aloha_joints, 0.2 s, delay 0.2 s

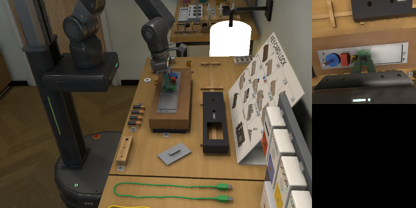R joints 23 39 101 8 31 -29, 458 -222 98, 17 0 -99, -1 -100 0, 15. Torso joints 486. Camera 584 -1263 721, -14 81 -56, 99 12 -8
[0.399, 0.677, 1.767, 0.133, 0.541, -0.503, 0.14, 0.486]

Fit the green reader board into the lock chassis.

[0.399, 0.699, 1.770, 0.139, 0.517, -0.508, 0.09, 0.486]
